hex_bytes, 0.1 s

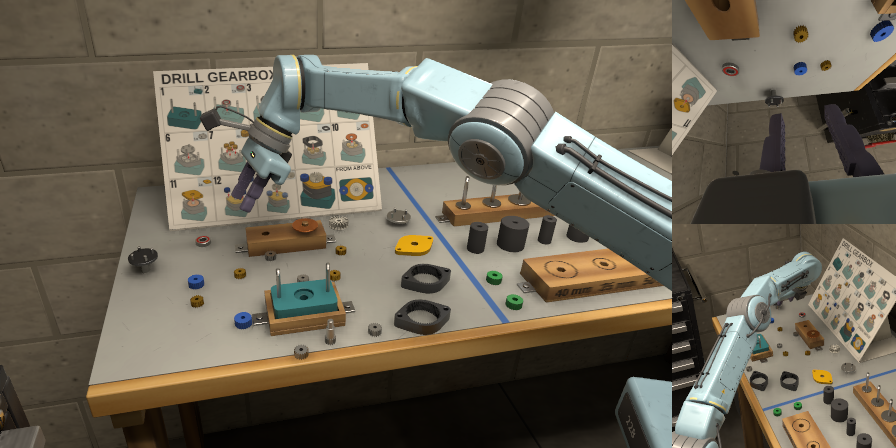R -149 371 740, -48 84 -23, 42 -1 -91, 38. Base. Camera 506, 1 50 87, 100 -1 0

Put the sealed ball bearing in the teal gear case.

7F67508AE9197BE99078F800800800
